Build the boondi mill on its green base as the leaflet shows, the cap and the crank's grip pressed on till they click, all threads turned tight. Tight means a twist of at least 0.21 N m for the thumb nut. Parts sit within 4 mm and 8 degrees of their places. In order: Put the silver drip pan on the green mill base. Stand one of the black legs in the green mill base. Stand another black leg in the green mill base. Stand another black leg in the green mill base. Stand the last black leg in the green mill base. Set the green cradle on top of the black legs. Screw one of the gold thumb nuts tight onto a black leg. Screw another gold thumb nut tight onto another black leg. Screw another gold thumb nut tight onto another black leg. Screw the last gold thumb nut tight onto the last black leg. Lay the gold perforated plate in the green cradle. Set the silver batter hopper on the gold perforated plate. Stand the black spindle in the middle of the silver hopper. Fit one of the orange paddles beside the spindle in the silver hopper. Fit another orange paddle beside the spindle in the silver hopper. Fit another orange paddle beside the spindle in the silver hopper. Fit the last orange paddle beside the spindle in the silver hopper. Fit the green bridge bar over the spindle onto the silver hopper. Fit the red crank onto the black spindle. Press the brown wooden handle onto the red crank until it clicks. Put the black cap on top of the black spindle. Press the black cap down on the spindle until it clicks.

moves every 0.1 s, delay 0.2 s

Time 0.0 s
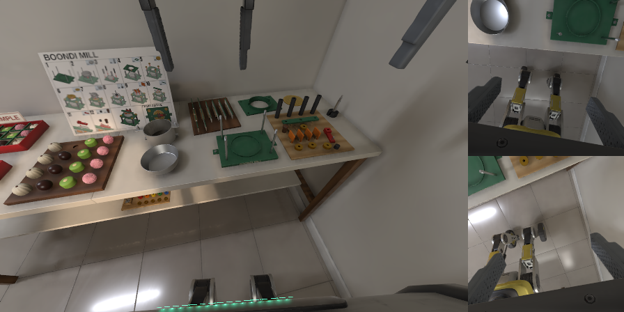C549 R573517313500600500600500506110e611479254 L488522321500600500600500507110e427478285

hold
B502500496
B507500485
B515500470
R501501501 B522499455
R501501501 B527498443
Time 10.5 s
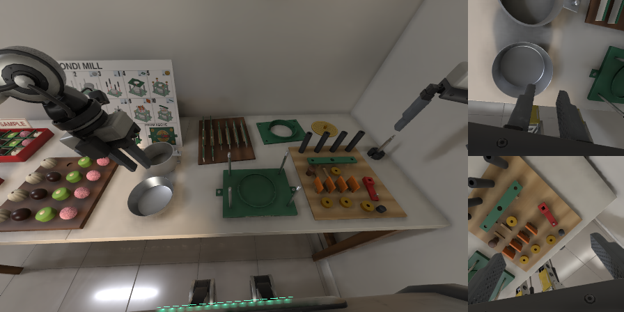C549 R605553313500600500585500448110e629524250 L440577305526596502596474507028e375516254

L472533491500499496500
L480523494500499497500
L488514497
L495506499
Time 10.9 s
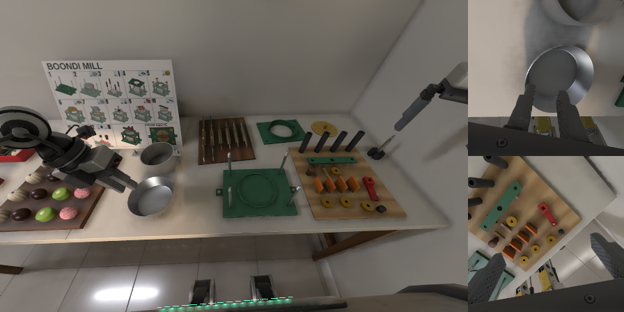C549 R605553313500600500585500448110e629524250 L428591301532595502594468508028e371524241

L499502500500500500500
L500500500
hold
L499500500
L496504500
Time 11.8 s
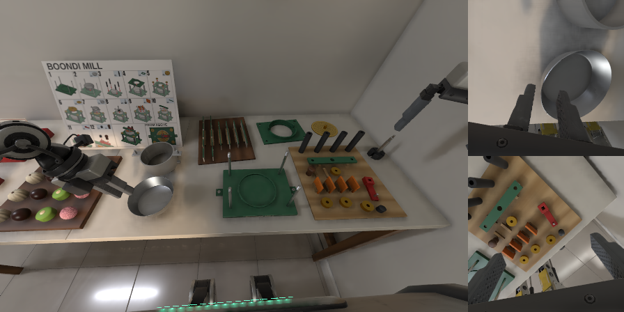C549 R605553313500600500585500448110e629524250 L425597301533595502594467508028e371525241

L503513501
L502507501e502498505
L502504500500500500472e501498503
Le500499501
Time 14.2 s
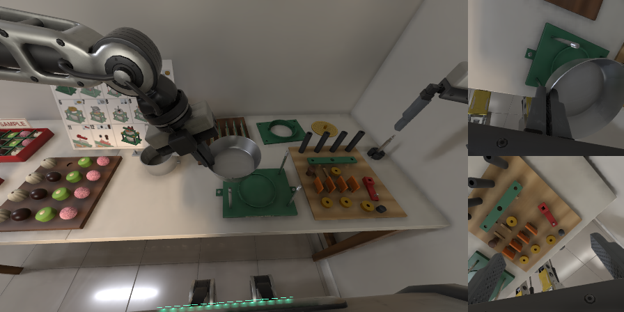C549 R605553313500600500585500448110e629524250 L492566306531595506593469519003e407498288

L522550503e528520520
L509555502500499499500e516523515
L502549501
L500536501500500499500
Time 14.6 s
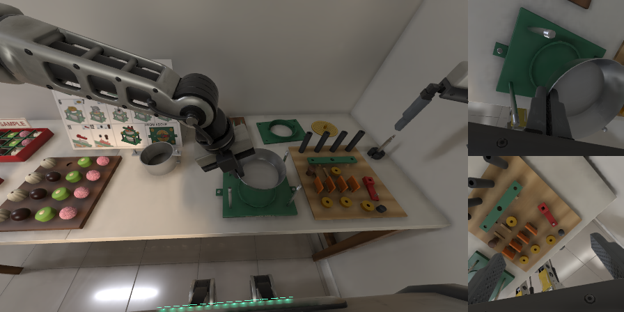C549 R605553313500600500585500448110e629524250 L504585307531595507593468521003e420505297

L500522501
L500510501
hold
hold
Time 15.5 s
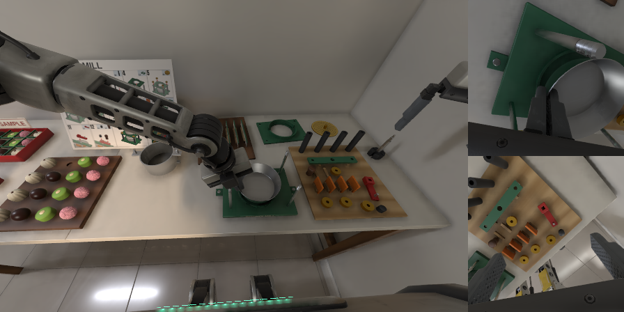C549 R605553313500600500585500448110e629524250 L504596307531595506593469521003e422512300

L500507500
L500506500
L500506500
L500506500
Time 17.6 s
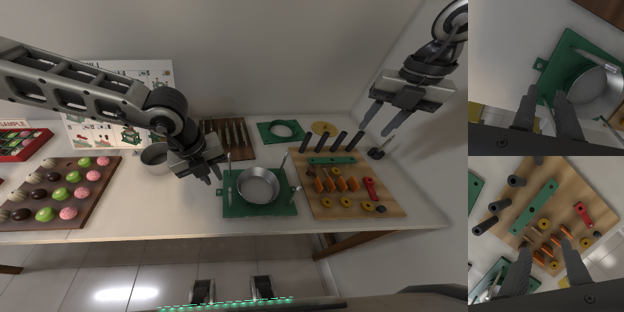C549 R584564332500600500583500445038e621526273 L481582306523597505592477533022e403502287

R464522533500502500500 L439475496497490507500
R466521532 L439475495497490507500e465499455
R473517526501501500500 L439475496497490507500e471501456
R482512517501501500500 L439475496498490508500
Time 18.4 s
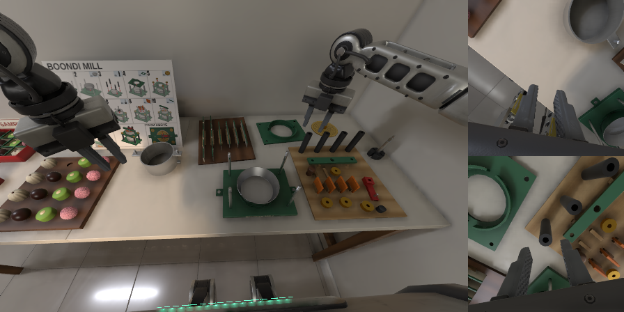C549 R563577351500600500582500442038e604531293 L431561302504600501581496559022e376505252

L485494500499498503500
hold
hold
hold
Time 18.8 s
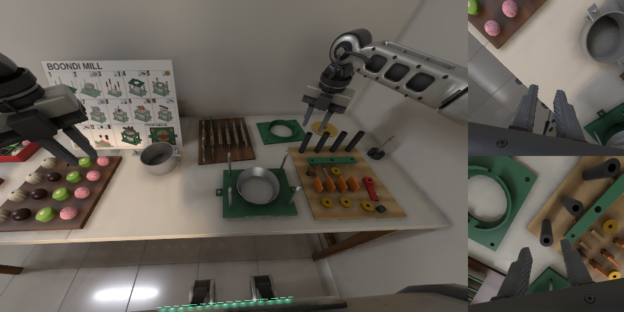C549 R563577351500600500582500442038e605531293 L423558301500600500578500562022e375507248

R501509500
R502519500
R502528500 L500500500
R501532501
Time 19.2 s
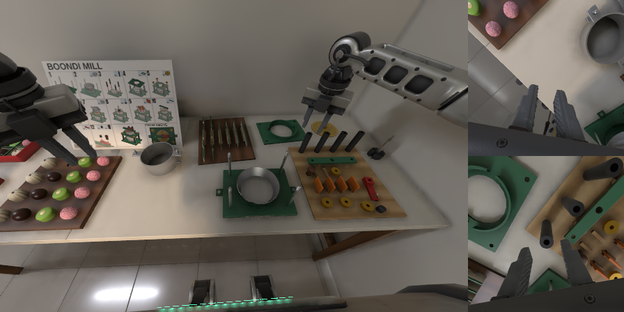C549 R563581351500600500582500442038e605532293 L423558301500600500578500562022e375507248

R500529500
R499521500
R500511500
R500505500500500500462
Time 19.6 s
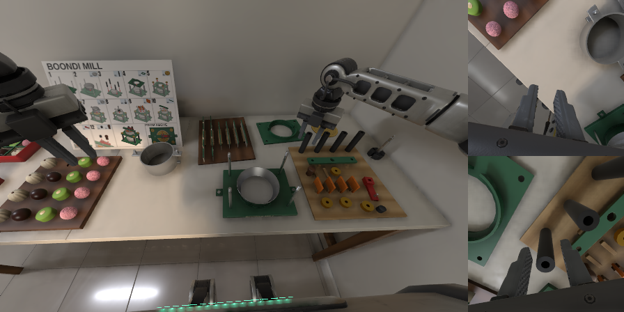C549 R563593351500600500582500442038e604537292 L423558301500600500578500562022e375507248

hold
R500501500
hold
R500499500
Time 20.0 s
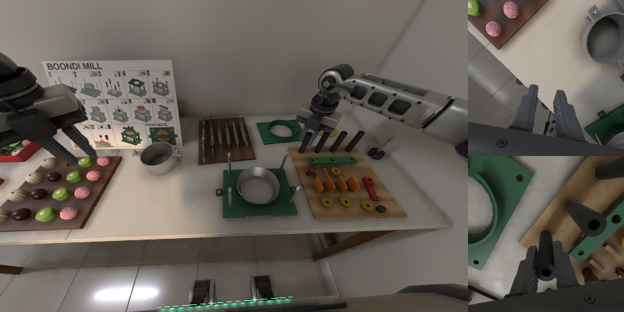C549 R563594352500600500582500442019e604537292 L423558301500600500578500562022e375507248

R500494500
R500488500
R499481500
R495478498
R482478492
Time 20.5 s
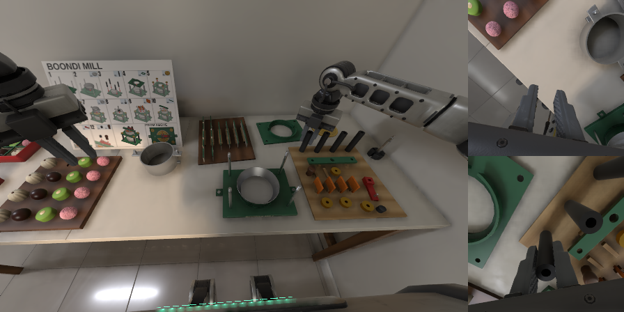C549 R563591351500600500582500442019e605536292 L423558301500600500578500562022e375507248

R467478486500501500500
R454479481
R448479478500501500500
R445479477e476492518
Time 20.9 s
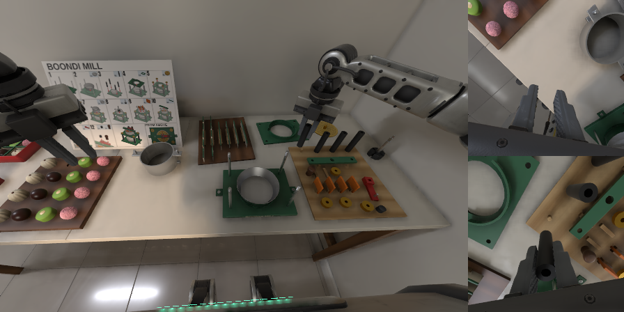C549 R553581347500600500581500441019e601533295 L423558301500600500578500562022e375507248

R445478477e474489518
R445479477500501500500
R445479477e465484519
R445479477e463479517 Le500502500
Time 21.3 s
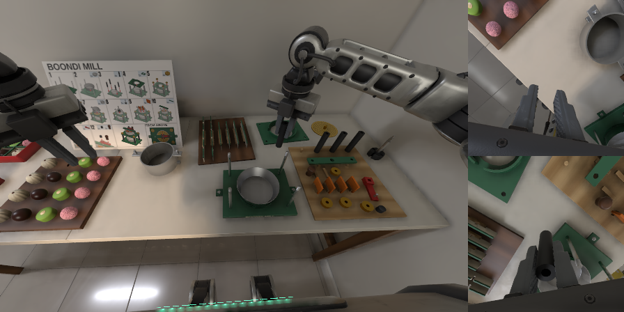C549 R530572337500600501581500441019e590529303 L423558301500600500578500562022e375507248

R447480477499501501500e460481514 Le501497499
R452482479e461483511
R460487483e466481507
R473496489e479485503
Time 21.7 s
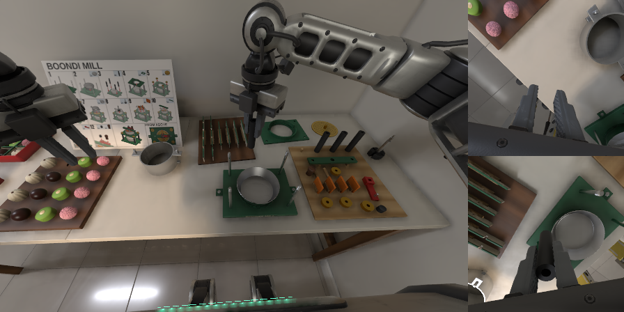C549 R507563327500600500580500440019e573520309 L423558301500600500578500562022e375506248

R486503494
R495504498
R499502500500500500500
hold
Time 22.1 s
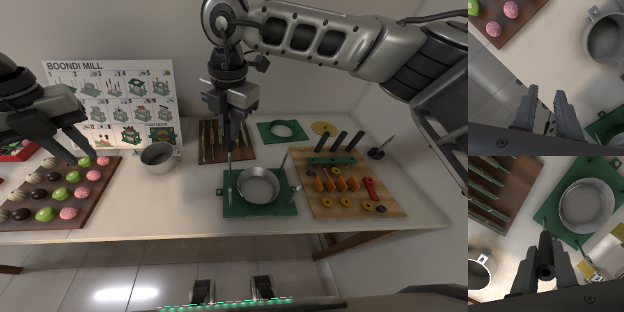C549 R497561323500600500580500439019e567517310 L423558301500600500578500562022e375506248

R500500500
hold
R500502501
R500505502
R500507501501501500500
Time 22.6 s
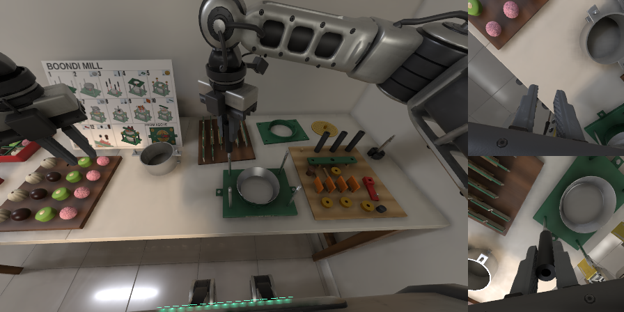C549 R496562323500600500580500439019e567517310 L423558301500600500578500562022e375506248

R500507500
R500508500
R500508500
R500508500
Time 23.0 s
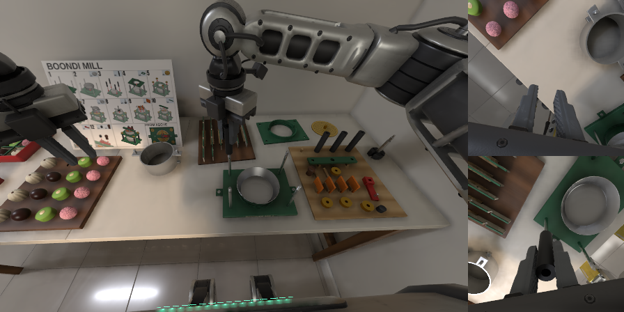C549 R496565323500600501579500439019e567519310 L423558301500600500578500562022e375506248

R500508500
R500509500
R500508500
hold
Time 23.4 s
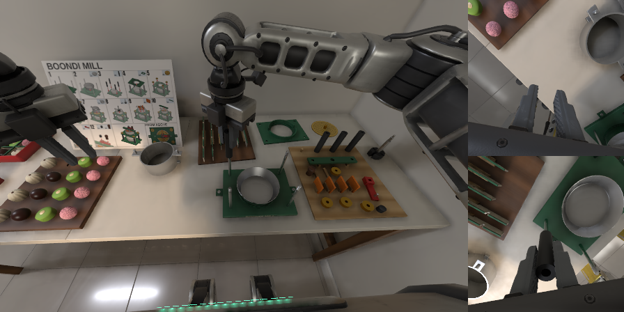C549 R496569323500600501579500439019e567521311 L423558301500600500578500562022e375506248

R500501500
hold
hold
R500509500
R500519500
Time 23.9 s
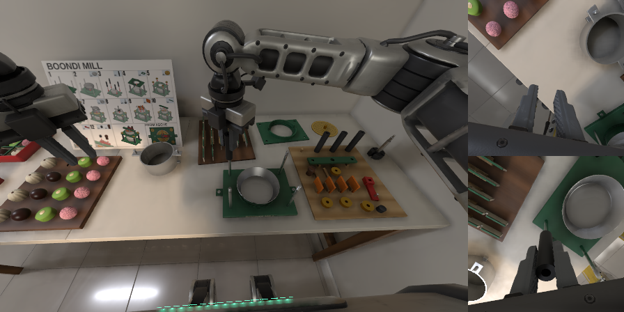C549 R496570323500600501579500439019e567521311 L423558301500600500578500562022e375506248

R500531501
R500539501
R500539500
R500532500
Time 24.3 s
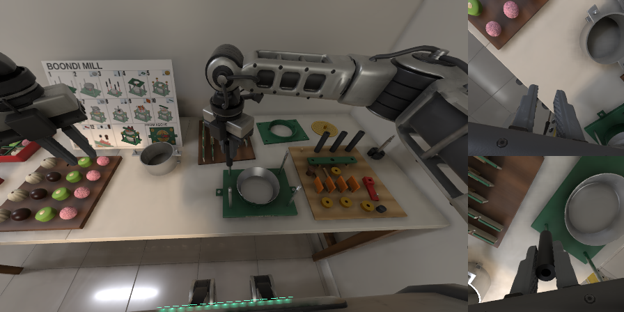C549 R496582323500600501579500439019e567527311 L423558301500600500578500562022e375506248

R500521500
R500512500500500500514
R500506500
hold
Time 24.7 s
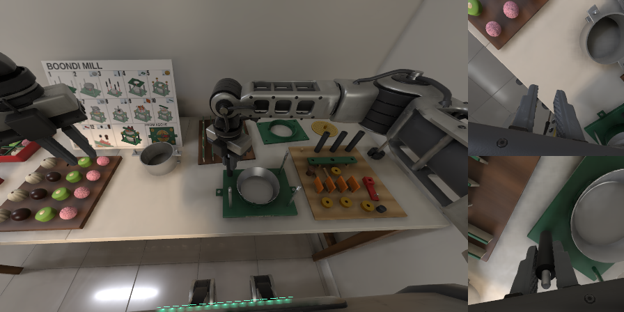C549 R496592323500600501579500439020e567533310 L423558301500600500578500562022e375506248

hold
R500498500
R500491500
R500480500
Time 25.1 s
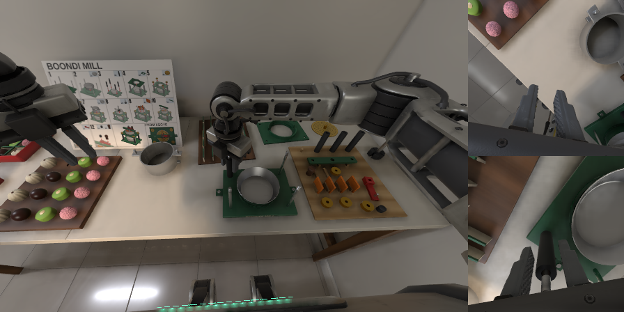C549 R496593323500600501579500439033e567533310 L423558301500600500578500562022e375506248

R500464500
R502449500
R509444502
R519449506500501499505
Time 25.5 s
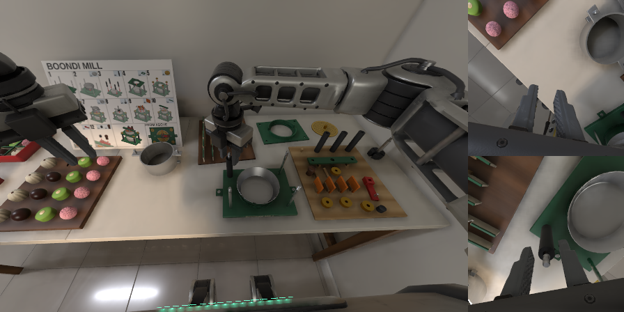C549 R497578323500600501579500439033e568526311 L423558301500600500578500562022e375506248

R536467513
R550486518499502500500
R558502520499503500500
R560511520500503500500
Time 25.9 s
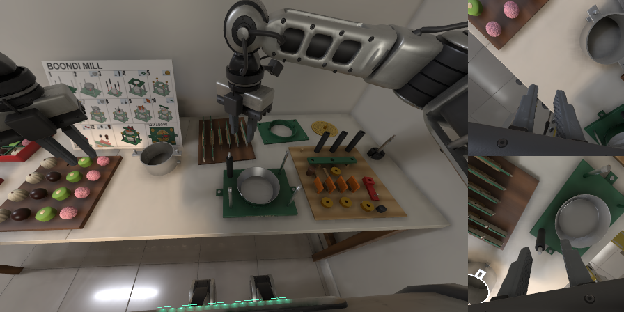C549 R511563328500600501578500437038e579519308 L423558301500600500578500562022e375506248

R560514521500503500500
R560513521500503500500
R560513521500503500500
R560513521500503500500
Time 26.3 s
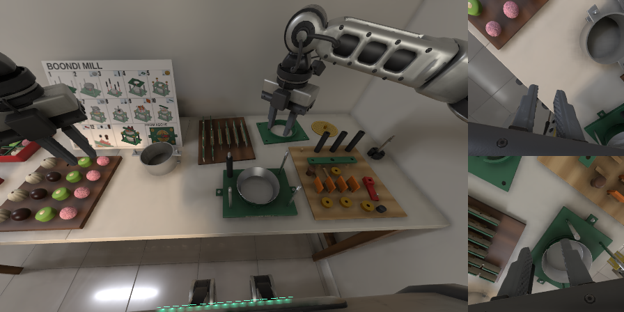C549 R537568338500600500575500434038e597523299 L423558301500600500578500562022e375506248

R560513521500503499500
R559513521500503499500e519503483
R554512519500503500500e514502487
R547510516e510501490
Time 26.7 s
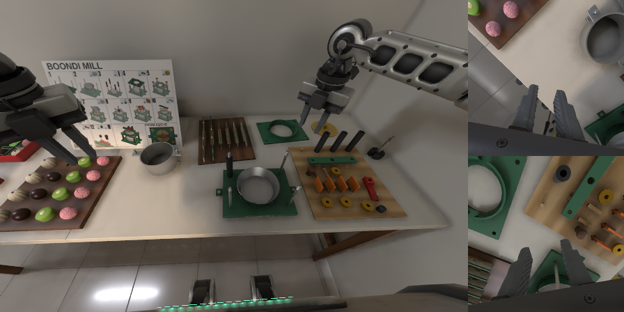C549 R563574347500600500572500431038e607526291 L423558301500600500578500562022e375506248

R533507511501502499500
R519504507
R509502504
R503500501500500500500
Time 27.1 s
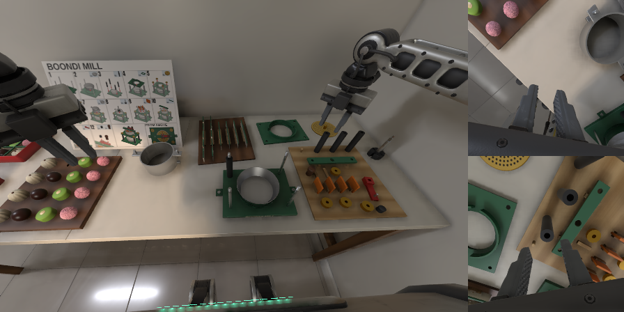C549 R578577352500600500570500429038e610526288 L423558301500600500578500562022e375506248

R500500500
hold
R499501500
R499509500
R499518500
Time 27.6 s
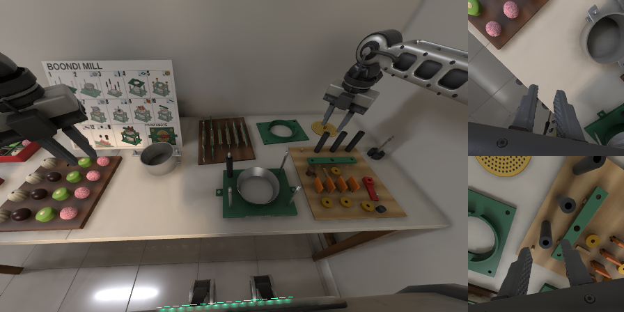C549 R579577352500600500570500428038e611526287 L423558301500600500578500562022e375506248

R500527500
R500531500
R500528500
R500520500
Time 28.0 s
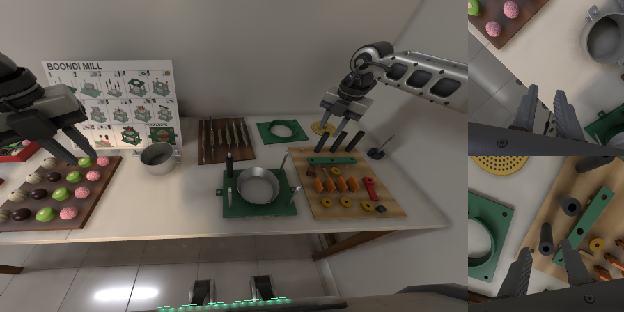C549 R578586352500600500570500428038e610530287 L423558301500600500578500562022e375506248

R500511500
R500505500500500500462
hold
hold
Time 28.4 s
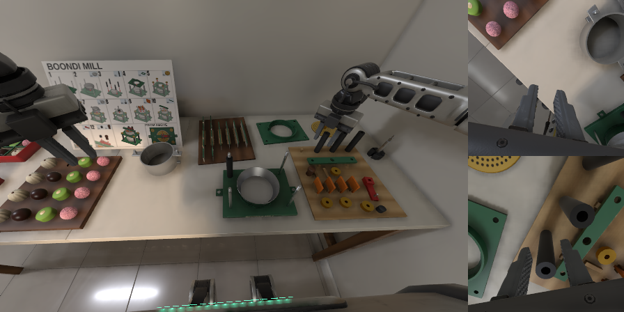C549 R578594352500600500570500428038e610532288 L423558301500600500578500562022e375506248

R500500500
R500499500
R500494500
R500488500
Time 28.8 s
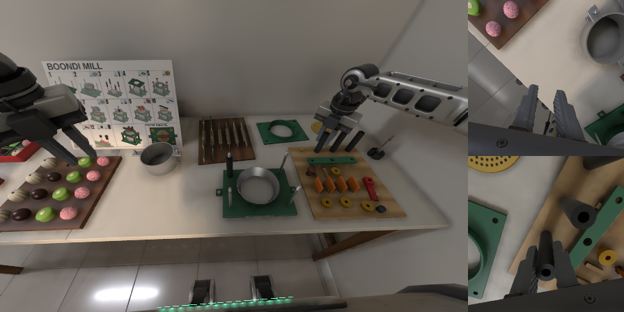C549 R578594352500600500570500429019e610532288 L423558301500600500578500562022e375506248

R499482500
R499477499
R495466496
R488456491
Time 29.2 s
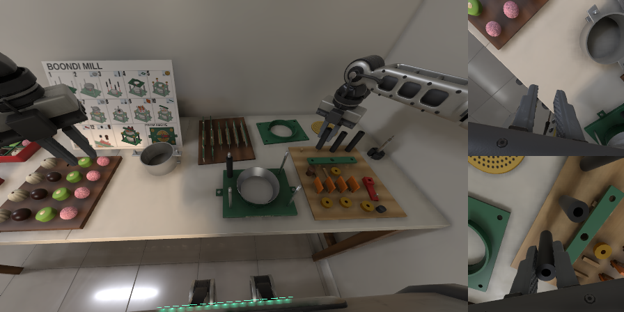C549 R578587352500600500570500429019e610530287 L423558301500600500578500562022e375506248

R476456483
R464463475
R456474470499501500500e495488505
R452482467e493491507
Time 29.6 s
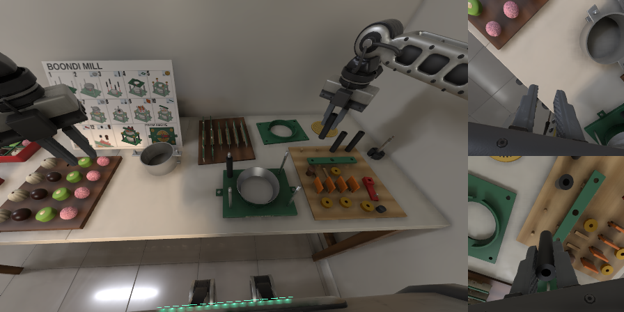C549 R568569345500600501570500428019e611524287 L423558301500600500578500562022e375506248

R450486465e491492509
R449487465
R449488466
R449488466500501500500
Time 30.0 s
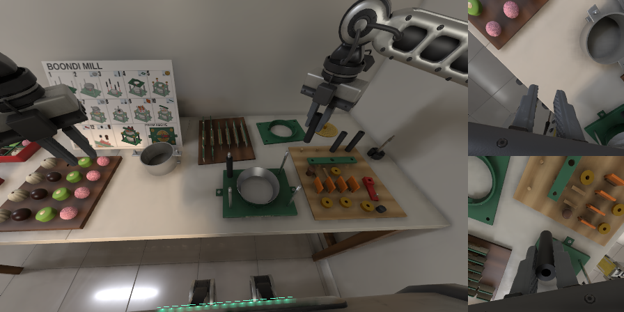C549 R547562330500600500569500428019e606520291 L423558301500600500578500562022e375506248

R450487465
R450487465
R450487466499501501500e465484519
R450487466
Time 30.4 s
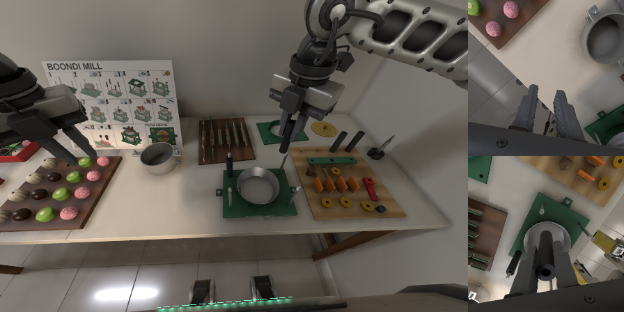C549 R526556315501600501569500427019e594516300 L423558301500600500578500562022e375506248

R450490466
R452496467500501501500
R463510475
R475523483
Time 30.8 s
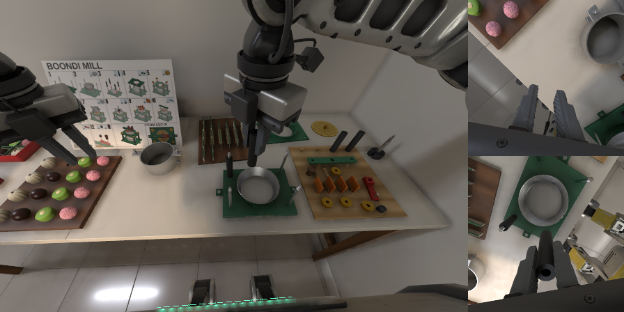C549 R504552300500600500568500426019e575509307 L423558301500600500578500562022e375506248

R487524492
R495517497
R500509499
hold
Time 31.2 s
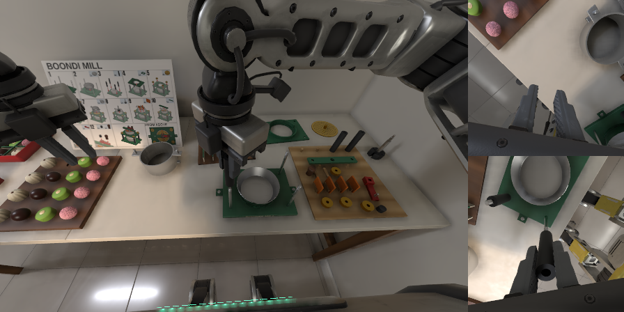C549 R497561296500600500567500426019e568512309 L423558301500600500578500562022e375506248

hold
hold
R500503501500500499500
R500505501
R500507501
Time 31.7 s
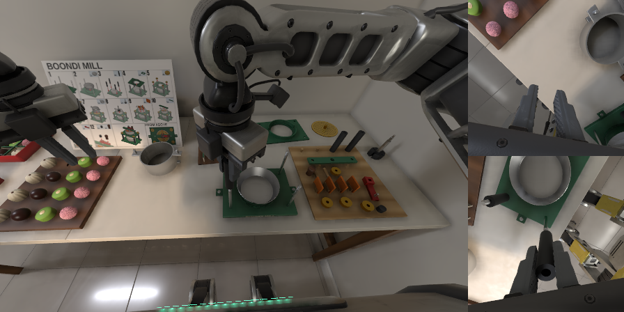C549 R498562296500600500567500426019e568513310 L423558301500600500578500562022e375506248

R500507500
R501507500
R501508500
R500508500
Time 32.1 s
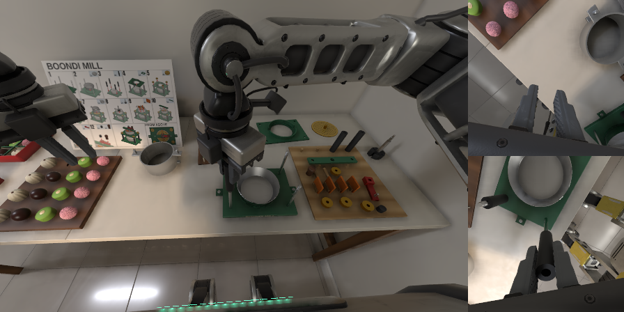C549 R498565296500600500567500426019e568515310 L423558301500600500578500562022e375506248

R500509500
R500509500
R500507500
R500505500
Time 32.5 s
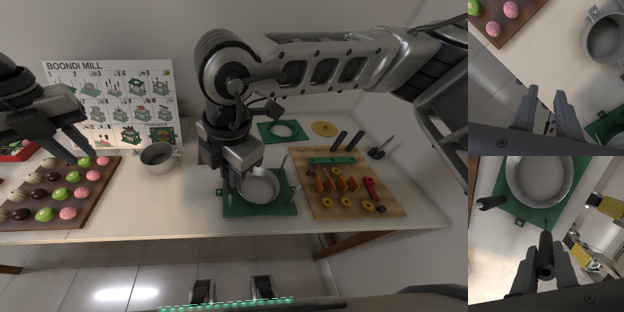C549 R498569296500600500567500426019e568517310 L423558301500600500578500562022e375506248

hold
hold
R500504502
R500502503
R499502501
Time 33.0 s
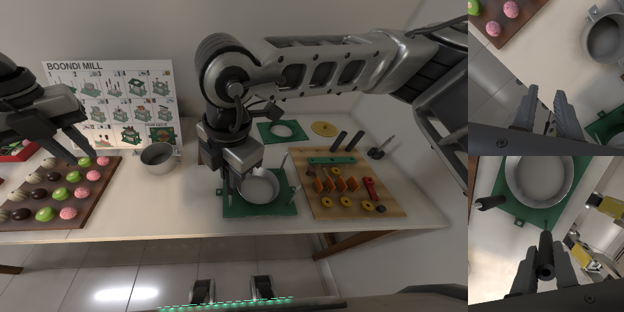C549 R498569296500600500567500426019e568517310 L423558301500600500578500562022e375506248

R499502498
R501502499501500500500
R502502501
R500501502
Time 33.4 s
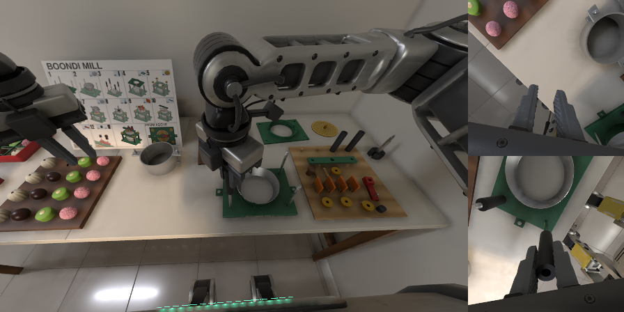C549 R498569296501600501567500426019e568517310 L423558301500600500578500562022e375506248

R498500501
R500500499
R502500499
R501500501
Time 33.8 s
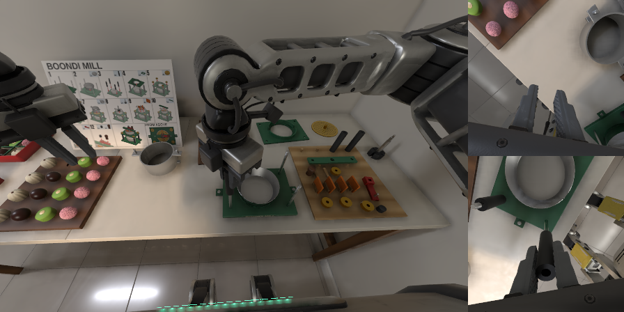C549 R498569296501600500567500426019e568517310 L423558301500600500578500562022e375506248

R499500502
R499500500
R500501498
hold
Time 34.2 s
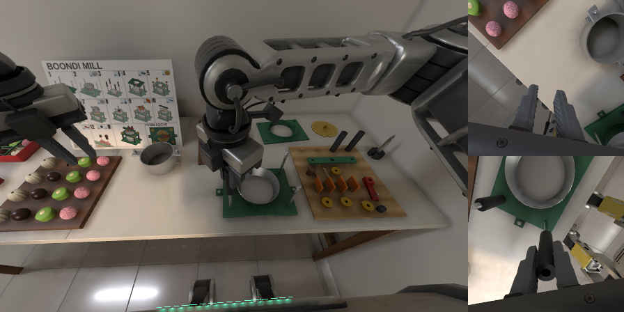C549 R497569296501600500567500426019e568517310 L423558301500600500578500562022e375506248

R501501501
hold
R500501501
hold
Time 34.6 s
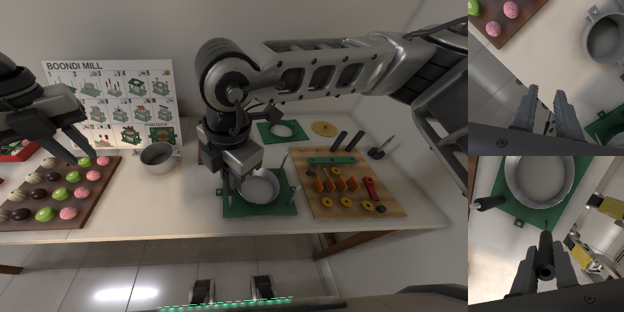C549 R498570296500600500567500426019e568517310 L423558301500600500578500562022e375506248

hold
hold
R500509500
R500519500
R500531500
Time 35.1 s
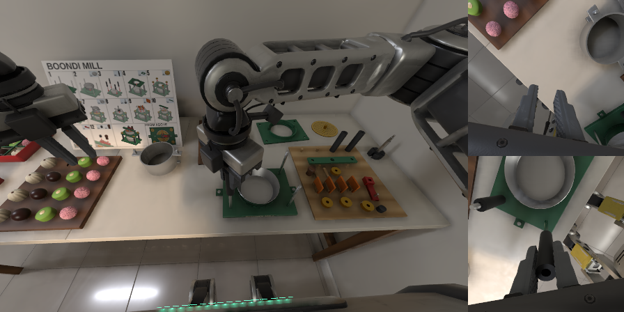C549 R498571296501600500567500426019e568518310 L423558301500600500578500562022e375506248

R500539500
R500539500
R500532500
R500522500e500509500
